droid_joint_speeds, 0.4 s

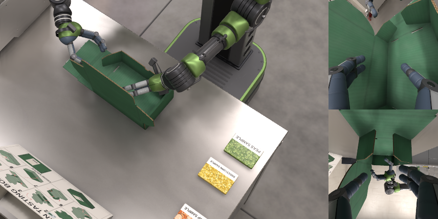R joints 20 11 73 79 -67 158, 578 -169 111, 4 92 -39, -99 -1 -13, 70, tips 0 -44 145, 12 42 147, -12 43 147. L joints -7 11 83 31 -93 -23, 602 11 87, 52 -69 -50, -68 3 -74, 79, tips 0 49 146, 12 -48 146, -12 -48 146. Torso joints 780. Base. Camera 1179 577 1752, -32 -24 -92, -58 81 -1

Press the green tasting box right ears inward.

[0.08, 0.04, -0.18, -0.09, 0.02, -0.12, 0.44, 0.000, 0.000, 0.000, 0.000, 0.000, 0.000, 0.000, 0.000, 0.000, -0.23, 0.29, -0.33, -0.54, 0.01, -1.22, 0.37, 0.000, 0.000, 0.000, 0.000, 0.000, 0.000, 0.000, 0.000, 0.000, 0.000, 0.000, 0.000, 0.000]
